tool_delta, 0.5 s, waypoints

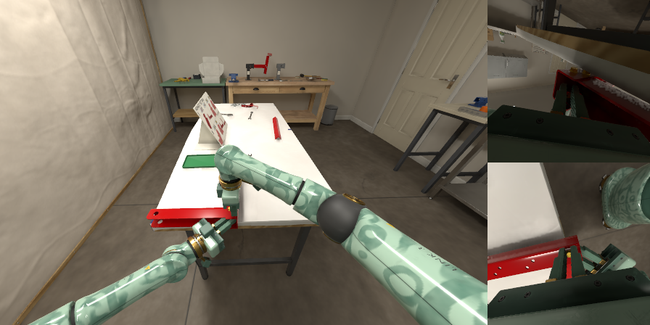R -32 455 361, 4 100 -2, -1 -2 -100, 10. L -43 490 354, 72 -2 69, -69 4 72, 10. Base. Head 0 35. Camera 532, 0 57 82, 100 0 0

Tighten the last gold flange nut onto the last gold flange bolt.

R499502500500500542490 L500500500500500500490 B500500500
